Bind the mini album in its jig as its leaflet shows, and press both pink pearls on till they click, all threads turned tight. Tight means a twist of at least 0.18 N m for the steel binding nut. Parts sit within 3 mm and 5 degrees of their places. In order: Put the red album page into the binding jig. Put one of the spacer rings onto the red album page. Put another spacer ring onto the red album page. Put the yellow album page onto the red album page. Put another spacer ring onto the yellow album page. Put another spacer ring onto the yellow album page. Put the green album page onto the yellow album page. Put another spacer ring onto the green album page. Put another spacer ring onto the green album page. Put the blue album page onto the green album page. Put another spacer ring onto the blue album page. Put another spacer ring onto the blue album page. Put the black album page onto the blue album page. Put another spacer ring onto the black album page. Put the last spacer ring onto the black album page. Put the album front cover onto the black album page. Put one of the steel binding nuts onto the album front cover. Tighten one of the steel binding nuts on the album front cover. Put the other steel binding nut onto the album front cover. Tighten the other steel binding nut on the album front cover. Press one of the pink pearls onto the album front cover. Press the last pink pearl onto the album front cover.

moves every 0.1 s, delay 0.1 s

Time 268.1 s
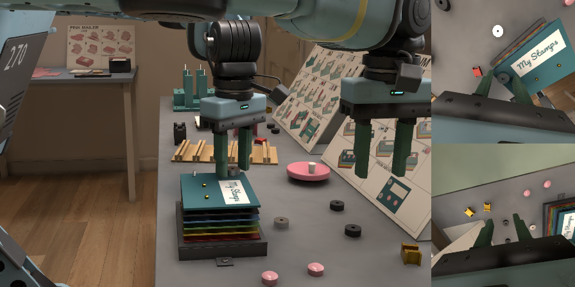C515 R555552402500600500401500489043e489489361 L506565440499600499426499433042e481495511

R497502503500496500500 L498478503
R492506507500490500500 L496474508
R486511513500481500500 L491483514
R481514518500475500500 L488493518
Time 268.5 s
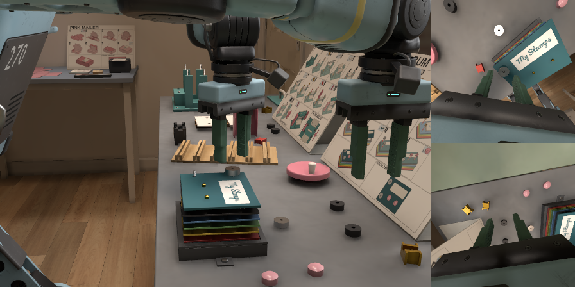C515 R553554404500600500402500481043e489489361 L505558441499600499426499433042e481490514

R480513520500473500500 L488498520
R480513519500473500500 L488500520
R480514519500473501500 L488501519
R480514519500473501500 L488500519
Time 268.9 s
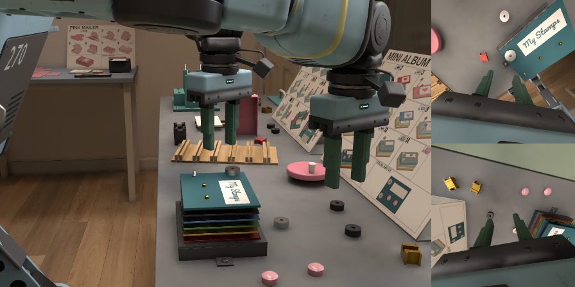C515 R544559412500600500417500445043e489492359 L500556450499600499426499433042e481489524

R481514520500473500500 L488500520
R481514519500473500500 L488500520
R480514519500473501500 L488500519
R480514519500473500500 L488500519
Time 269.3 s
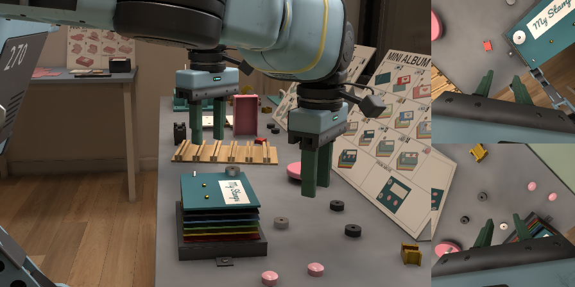C515 R536566420500600500446500416043e489495361 L495557458499600499426499433042e480488533

R481513520500474500500 L488500519
R483511517500477500500e503502508 L490500516
R487509512500483500500 L493500512e496496512
R492506507500489501500 L495500508
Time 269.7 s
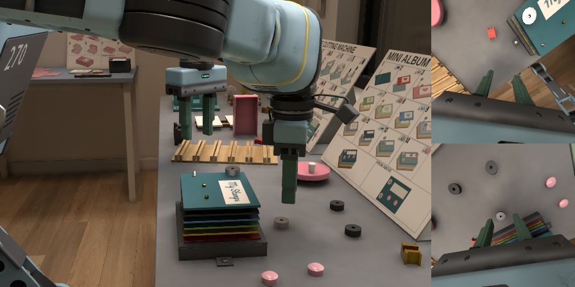C515 R528571428500600500482500402043e490497364 L490556466499600499426499433042e478488541

hold
hold
hold
R500499500
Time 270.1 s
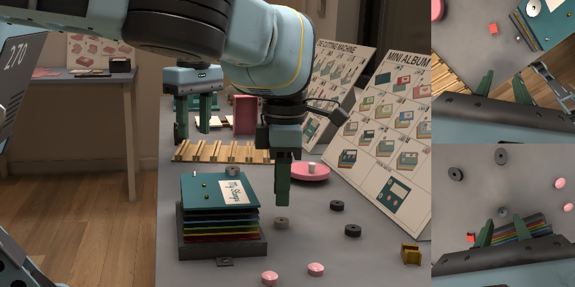C515 R526573430500600500492500400043e490497365 L489556468499600499426499433042e477487543

hold
hold
hold
R501514501500500499500
R502527501
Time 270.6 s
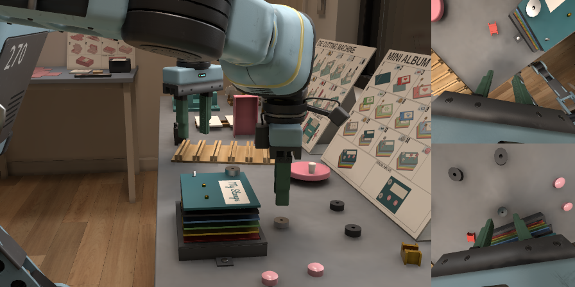C515 R526573430500600500492500400043e490497365 L489556468499600499426499433042e477487543

R501529501
R501523501
R500513500
hold
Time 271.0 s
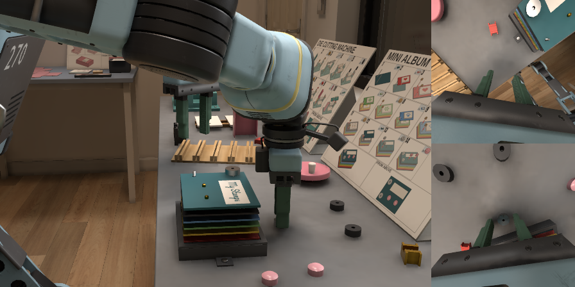C515 R526584431500600500492500400043e490503367 L489556468499600499426499433042e477487543

R500500500
hold
hold
R500500500500500500460
R500500500500500500460
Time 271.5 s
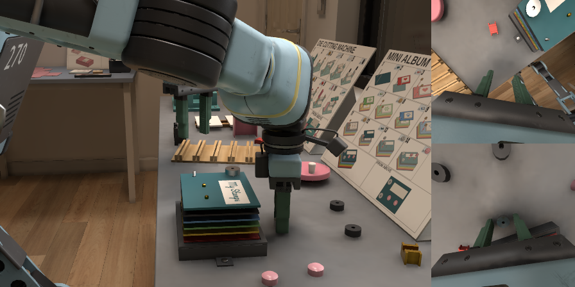C515 R526585431500600500492500400043e490504367 L489556468499600499426499433042e477487543

R500500500500500500461
hold
hold
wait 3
R500487500
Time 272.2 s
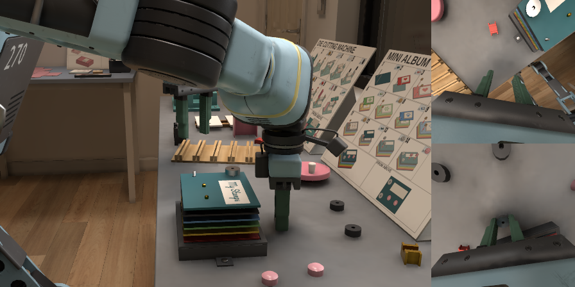C515 R526585431500600500492500400025e490504367 L489556468499600499426499433042e477487543

R500472500
R500459500
R497454501 L500500503
R486456505500496501500 L499500512
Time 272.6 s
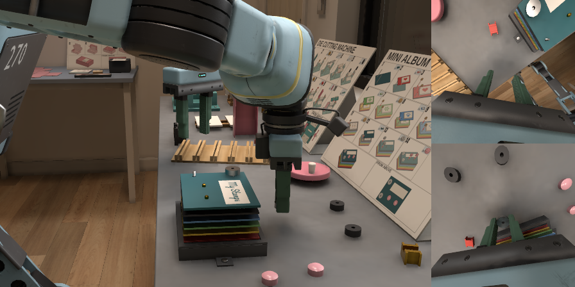C515 R526574431501600500492500400025e490498365 L489556468499600499426499433042e477487543

R473465508500491501500 L497500523
R461481512500487500500 L496500533
R453494514500485500500e500493499 L496500539
R451502514499485501500 L496500540
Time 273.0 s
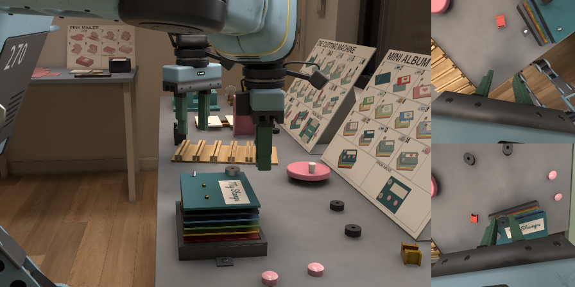C515 R515559434501600500504500400025e489491362 L488556477499600499426499433042e473486552

R454502514500486501500 L496500538
R463502511500488501500 L496500530
R475501507500492501500 L497500520e488496516
R488501504500496501500 L499500510
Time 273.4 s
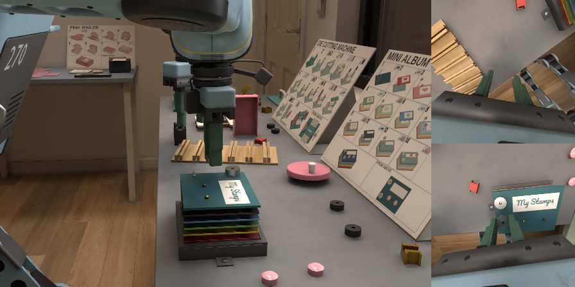C515 R496560439500600500524500403025e490490363 L486556493499600499426499433042e465486566

R496501501
L500500500
hold
hold
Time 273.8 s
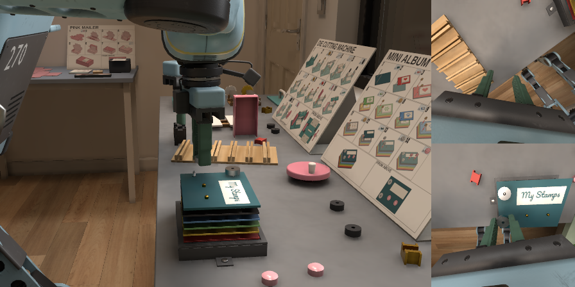C515 R493560440500600500528500404025e490491364 L486556496499600499426499433042e463485568

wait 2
R494504498
R489507495
R491507496
R497506499 L500500500
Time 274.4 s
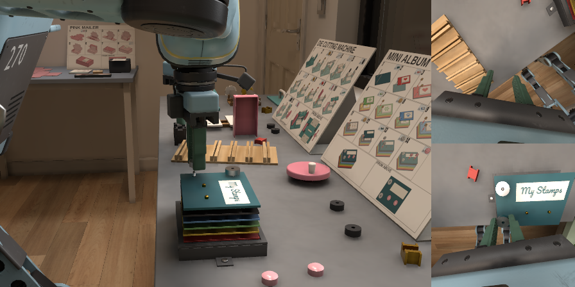C515 R490562439500600500528500404025e490492363 L486556496499600499426499433042e464485568

R500506500
R500505500
R500506500
hold
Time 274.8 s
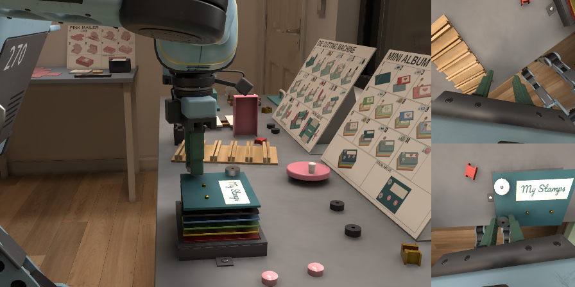C515 R489564439499600500528500404025e490493363 L486556496499600499426499433042e464485568

hold
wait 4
R501501501500514499500
R501501501500529499500e500501500
R501501500500542500500
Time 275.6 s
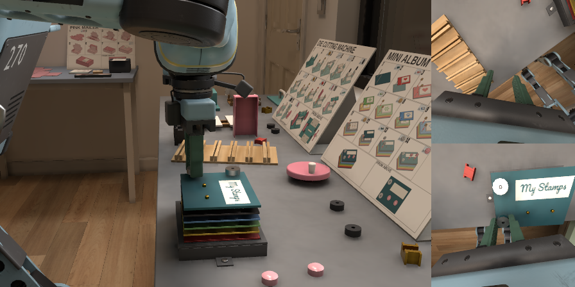C515 R489565439500600500520500402025e490494363 L486556496499600499426499433042e464485568

R501501500500551500500
R501501500500555499500
R501501500500556499500e500505500
R501501500500556499500
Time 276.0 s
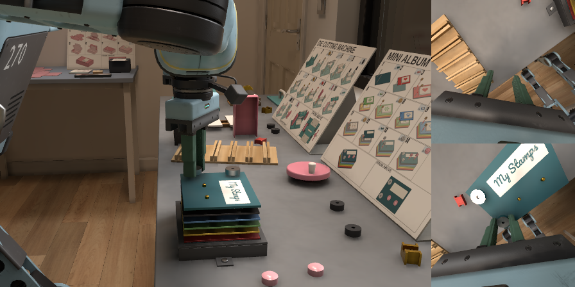C515 R489565439499600499451499413025e490496363 L486556496499600499426499433042e464485568

R501501500500556499500
R501501500500556499500
R500501500500556499500e499505499
R500501500500556499500
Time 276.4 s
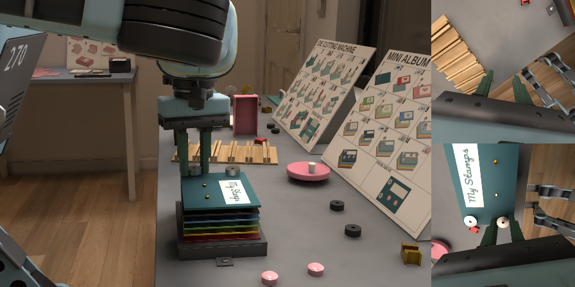C515 R489565439499600499403499477025e489499363 L486556496499600499426499433042e464485568

R500501500500555499500
R500501500500555499500
R500501500500556499500e498506500
R500501500500556499500
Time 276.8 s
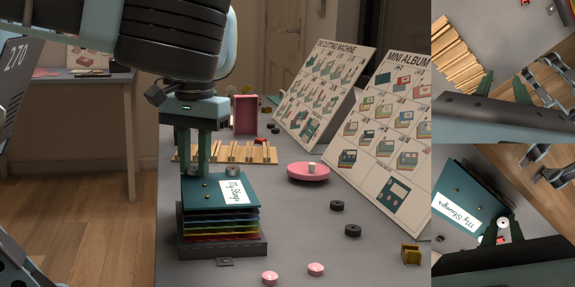C515 R489565439499600500418499557025e488502362 L486556496499600499426499433042e464485568

R500501500499555499500
R500501500499555499500
R500501500500555499500e499507500
R500501500500555499500
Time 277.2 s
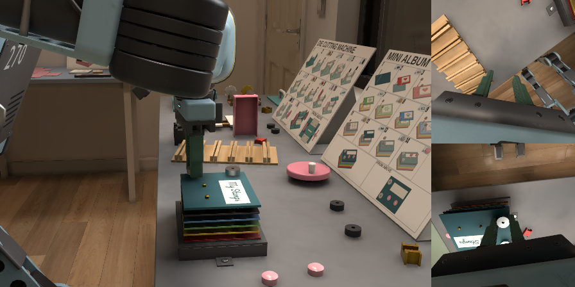C515 R489565439499600500488500599025e487505362 L486556496499600499426499433042e464485568

R500501500500555500500
R500501501500555500500
R500501501500553500500e498507501
R500501501500544500500
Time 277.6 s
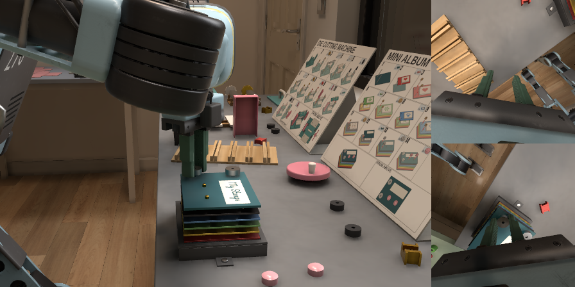C515 R489565439499600500565500576025e487509361 L486556496499600499426499433042e464485568

R500501501500532500500
R500501500500517500500
hold
hold
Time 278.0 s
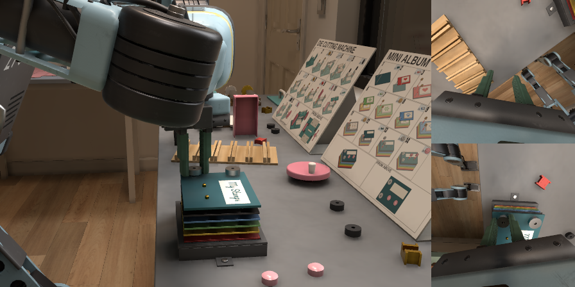C515 R489565439499600500593501536025e486511361 L486556496499600499426499433042e464485568

R500501501500494500510
R500501501500486500508
R500501500500469500500
R500500500500453500500
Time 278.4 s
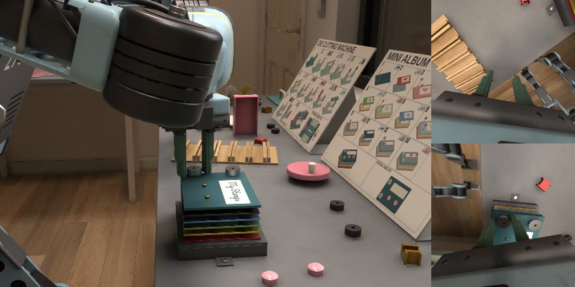C515 R489565439499600500590501544033e486511362 L486556496499600499426499433042e464485568

R500500500500446500500e503489500
R500499500500445500500
R500499500500445500500
R500500500500445500500
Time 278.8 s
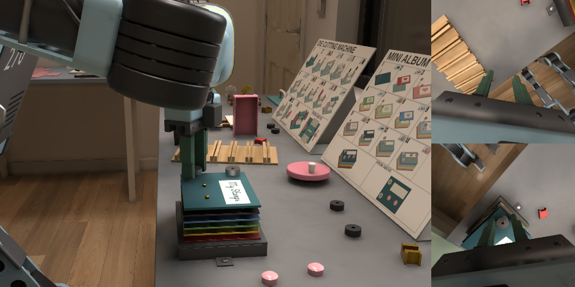C515 R489565439499600500534500594033e487507362 L486556496499600499426499433042e464485568

R500500500500445500500e502491500
R500500500500445501500
R500500500500445501500
R500500500501445500500
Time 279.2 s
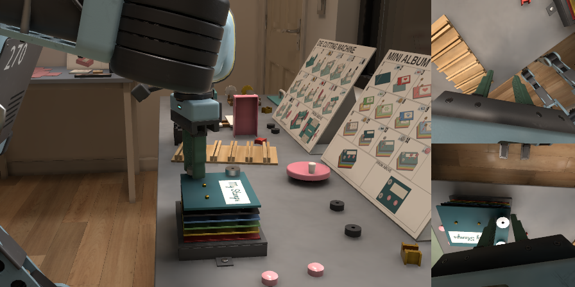C515 R489565439499600500454500589033e488504362 L486556496499600499426499433042e464485568

R500500500501445500500e502490500
R500500500500445500500
R500499500500445500500
R500500500500445500500
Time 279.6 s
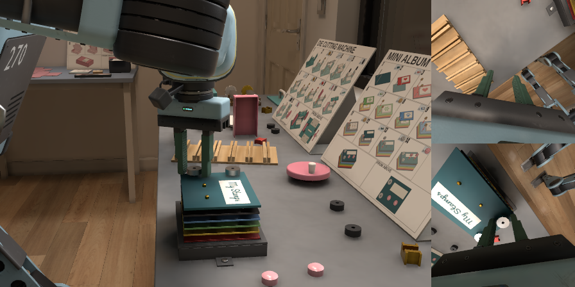C515 R489565439499600500403499525033e489500362 L486556496499600499426499433042e464485568

R501500500500445500500
R500500500500445500500
R500500500500444500500e502490503
R500500500500445501500
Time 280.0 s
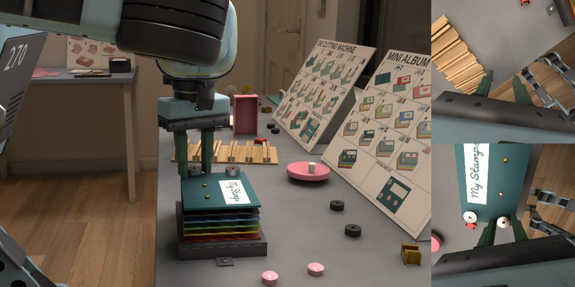C515 R489565439499600500416500445033e489498362 L486556496499600499426499433042e464485568

R500499500500445501500
R500500500500445500500
R500500500500445500500
R500500500500445500500
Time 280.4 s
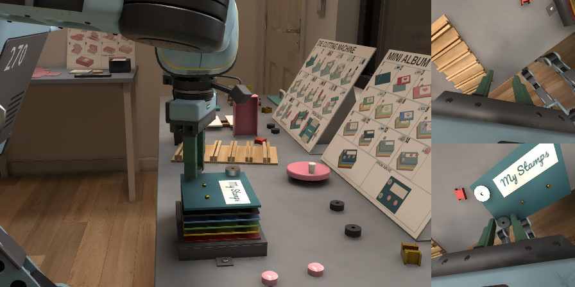C515 R489565439499600500485500401033e490495363 L486556496499600499426499433042e464485568

R500500500500445500500e501492502
R500500500500447500500
R500500500500460500500
R500501500500476500500
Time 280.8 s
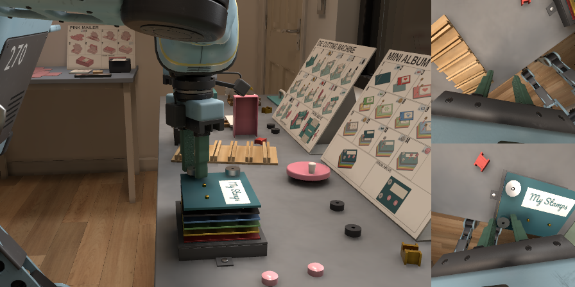C515 R490565439499600500562501421033e490492363 L486556496499600499426499433042e464485568

R500500500500489500500
hold
hold
R500500500500506500467
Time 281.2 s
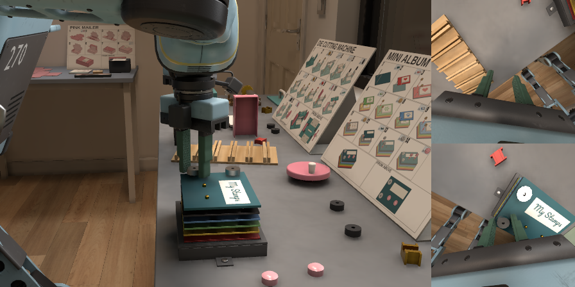C515 R489565439499600500578501437033e490492364 L486556496499600499426499433042e464485568

R500500500500514500500
R500500500500531500500
R500500500500547500500e500502500
R500500500500554500500
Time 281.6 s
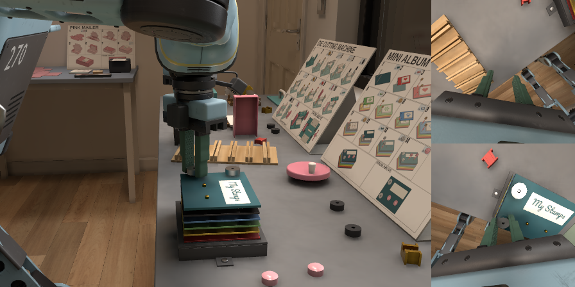C515 R490565439499600500560500420024e490493363 L486556496499600499426499433042e464485568

R500500500500555500500
R500500500500555500500
R500500501500555500500e499505499
R500500501500555500500
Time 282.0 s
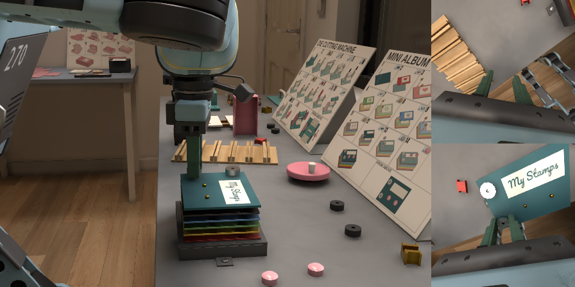C515 R490565439499600500483500402024e490495363 L486556496499600499426499433042e464485568

R500500501500555500500
R500500501501555500500
R500500501500555499500e499505498
R500500501500555499500
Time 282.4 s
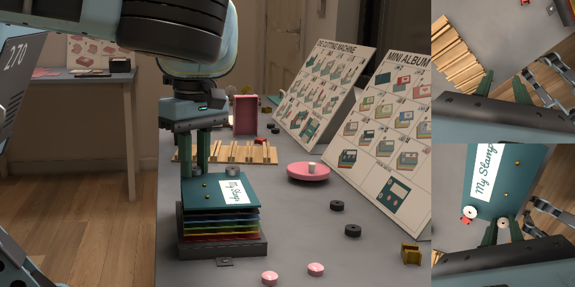C515 R489565439499600500415499447024e489498362 L486556496499600499426499433042e464485568

R500500501500555499500
R500500501501556499500e499505499
R500500501501556499500
R501500501500555499500
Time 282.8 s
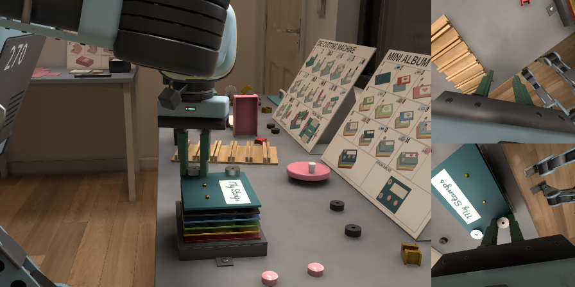C515 R489565439499600500404499527023e489500362 L486556496499600499426499433042e464485568

R501500501500555500500
R501500501500555499500e499506500
R500500501500555499500
R500500501500555499500
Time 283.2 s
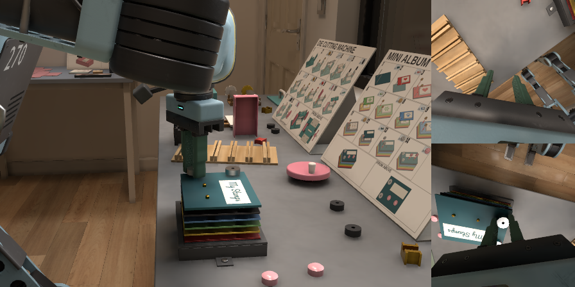C515 R489565439499600500455499589023e488504361 L486556496499600499426499433042e464485568

R501500500500555499500e498507500
R501500500500555500500
R500500500500555500500
R500500500500555499500e498508501
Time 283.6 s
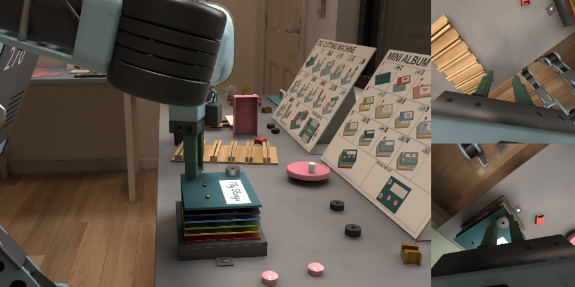C515 R489565439499600500536500593023e487507361 L486556496499600499426499433042e463485568

R500500500500553500500
R500500500500540500500
R500500500500524500500
R500500500500512500500
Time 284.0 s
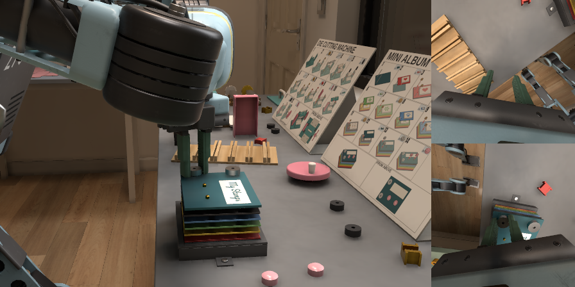C515 R489565439500600500589500545023e486511361 L486556496499600499426499433042e464485568

hold
hold
R500500500500494500510
R500500500500486500500
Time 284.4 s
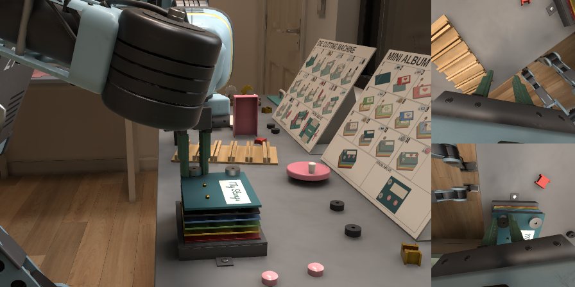C515 R489565439500600500594500535023e486512361 L486556496499600499426499433042e464485568

R500500500500469500500e503492500
R500500500500453500500
R500500500500446500500
R500499500500445500500
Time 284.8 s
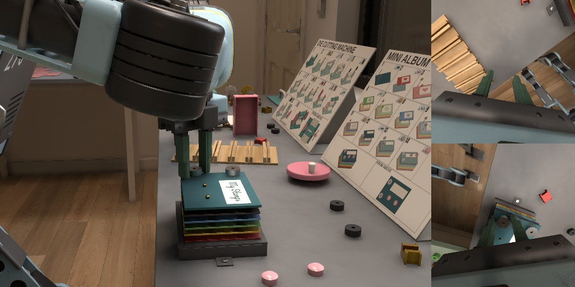C515 R489565439500600500569500572033e487509361 L486557496499600499426499433042e464486568

R500500500499445500500e503489501
R500500500499445500500
R500500500500445501500
R500500500500445501500
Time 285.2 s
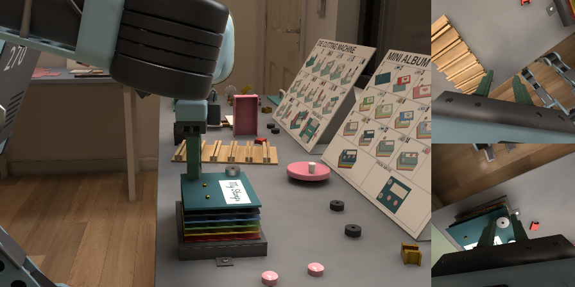C515 R490565439500600500493500600033e488505362 L486556496499600499426499433042e464485568

R500500500500445500500
R500500500500445500500e502490500
R500500500500445500500
R500499500500445500500
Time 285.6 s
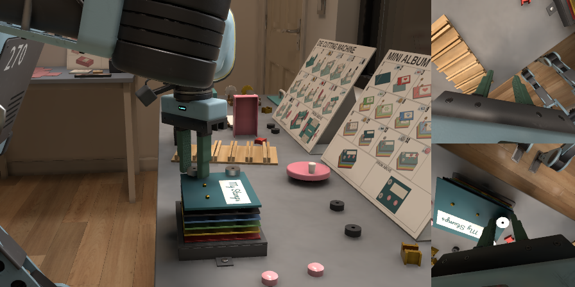C515 R489565439500600500422500562033e488502362 L486556496499600499426499433042e464485568

R500500500500445501500
R500500500500445501500
R500500500500445500500e502490502
R500500500500445500500
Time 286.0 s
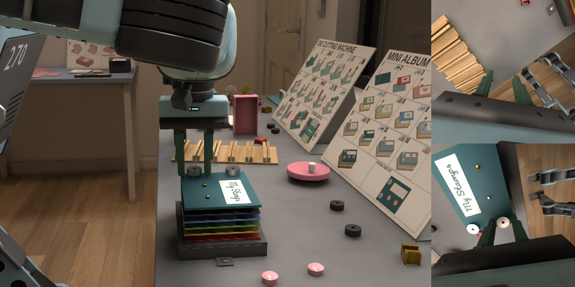C515 R489565439499600500401499484033e489499362 L486556496499600499426499433042e464485568

R500500500500445500500
R500500500500445500500
R500500500500445500500
R500500500500445501500
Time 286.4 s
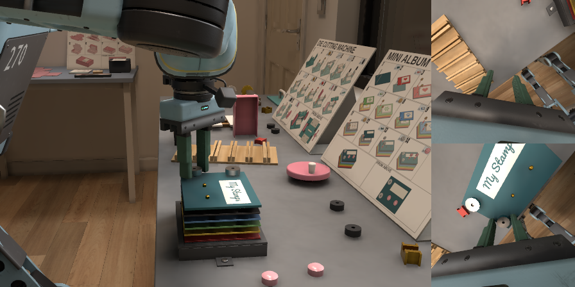C515 R489565439500600500445500416033e489496363 L486556496499600499426499433042e464485568

R500500500500445500500e501491502
R501499500500445500500
R500499500499445500500
R500500500499447500500
